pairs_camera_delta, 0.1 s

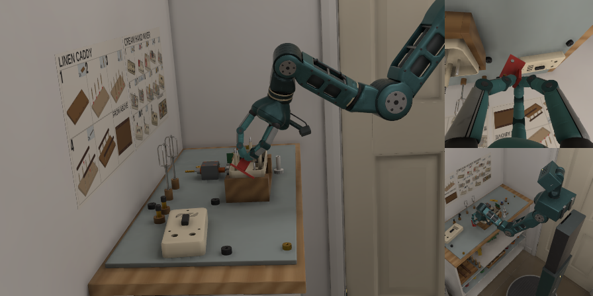R 59 16 1383, -51 86 3, -42 -22 -88, 3, tips 0 -14 152, 7 4 150, -7 4 150. Base. Camera 527, -8 -96 -25

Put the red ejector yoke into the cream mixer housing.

position x=-1 y=-9 z=+24 rotation rx=+8.5 ry=-7.6 rz=-10.9 grip=-2 thumb thumb_x=+0 thumb_y=+26 thumb_z=-16 index index_x=-8 index_y=-14 index_z=-9 middle middle_x=+9 middle_y=-15 middle_z=-10 | base forward=+0 left=+0 turn_left=+0.0
